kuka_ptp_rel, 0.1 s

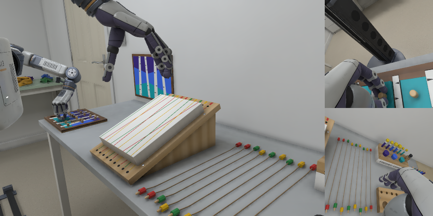R joints -2 115 18 111 102 -62 30, 490 -388 331, 0 0 -100, 100 0 0, 96, tips 15 -12 123, 21 106 124, 4 106 125, -13 107 122, -28 104 102. L joints 71 108 -96 123 112 -85 -122, 200 433 36, 2 5 -100, 66 75 5, 6, tips 15 -35 124, 24 -55 126, 6 -57 126, -10 -41 64, -22 -40 58. Torso joints 617. Base. Camera 423 -898 397, 21 94 -27, 97 -24 -5

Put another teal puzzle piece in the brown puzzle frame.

R: PTP_REL {A1 -0.05, A2 -0.01, A3 0.00, A4 -0.05, A5 0.01, A6 0.02, A7 -0.04}
L: PTP_REL {A1 -0.12, A2 -0.34, A3 -0.40, A4 -0.98, A5 0.85, A6 -0.02, A7 -1.35}
L: GRIP(2.9)
